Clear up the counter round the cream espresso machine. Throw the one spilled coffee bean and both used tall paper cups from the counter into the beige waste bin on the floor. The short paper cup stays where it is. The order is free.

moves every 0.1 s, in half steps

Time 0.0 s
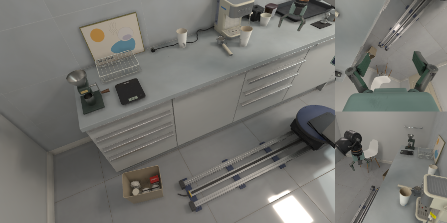C549 R665653529487599491589508455096e695608533

hold
R495504509501496501500
R485510525504490501500
R472518548507478504500
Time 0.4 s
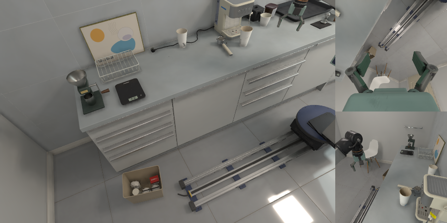C549 R664654530487599492590509457096e694609534

R459524568512466505500
R455526581516454507500
R455526584519448506500
R459526579519444506500
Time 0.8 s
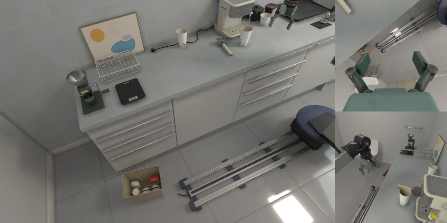C549 R656658544485599497598515484096e688612543

R464524573519442506500
R469522572520442508500
R471522569521442506500
R473520567521444506500
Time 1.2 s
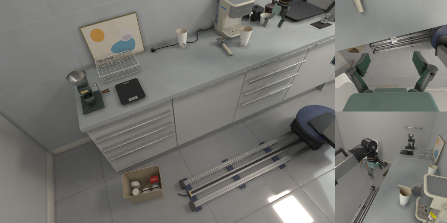C549 R651662556481598502596518519096e685615550

R474520566520444505500
R475520565520442505500
R477520566520442505500
R478518567521442503500
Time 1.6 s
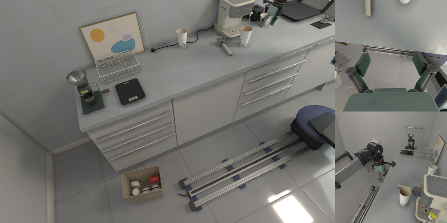C549 R646666567477597506584517552096e683619558

R478518570521442503500
R480520574520442502500
R480522577520442502500
R479524584521442503500
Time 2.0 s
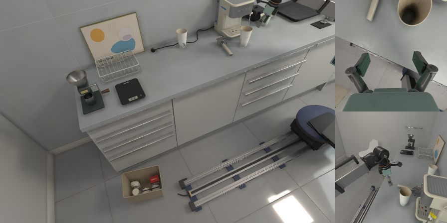C549 R643669579473596509561510578096e681622567

R479526593521442503500
R481528603520450502500
R481530611517464502500
R485526601511480502500
